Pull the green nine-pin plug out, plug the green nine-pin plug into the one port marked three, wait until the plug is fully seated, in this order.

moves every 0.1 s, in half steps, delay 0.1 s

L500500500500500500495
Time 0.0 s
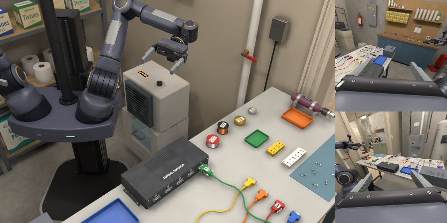C539 R363657471595518475474503403110e305615557 L493653507447518417415494553110e459634596

L506508490506496500500
L516520475513488500488
L525534461518480500500
L533542452523474501490
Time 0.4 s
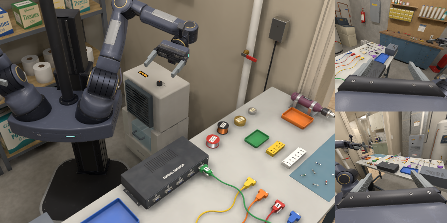C539 R363657471595519475474503403110e305615557 L496658502454525415411490545098e458630592

L537546447526472501500
L541550446527472499493
L542552444527472499500
L545552444526472501492
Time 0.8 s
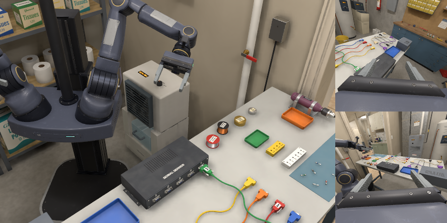C539 R363657471595519475474503403110e305615557 L505668490471542414404482523083e459622580

L544552445526472501500
L544552445526472501493
L544552445526472501500
L547556445528472500493
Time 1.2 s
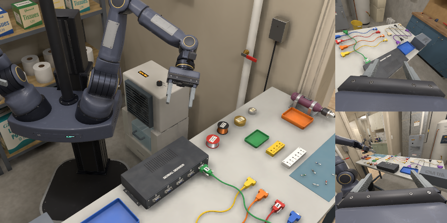C539 R363657471595519475474503403110e305615557 L515680478488558419402479500068e461616564

L546554449528474500500
L544554451527472499492
L542552454524472499500
L542552454526472501500
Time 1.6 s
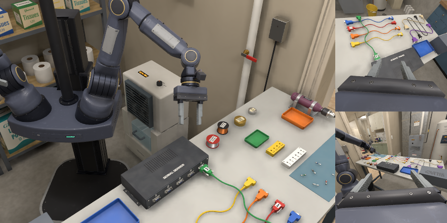C539 R363657471595519475474503403110e305615557 L525692467502573432405481476053e464613544

L539552457528472500500
L538550461527474499500
L535548464527474499500
L533548468526472501500e496524394
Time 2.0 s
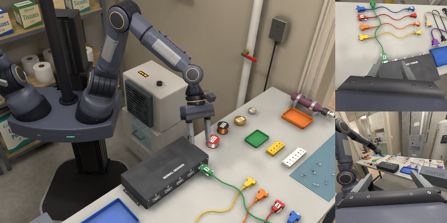C539 R363657471595519475474503403110e305615557 L533704458514586450412487454053e466616522

L527546471526472501500
L524544475527474499500
L519534484524478499500
R497498503 L511520491516486500500
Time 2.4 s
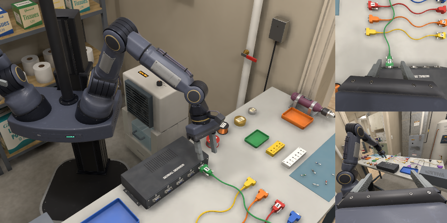C539 R363657471595519475474503403110e305615557 L539714452521594473423499436053e464624501

L506508500506492500500
L500504503503496500500
hold
hold
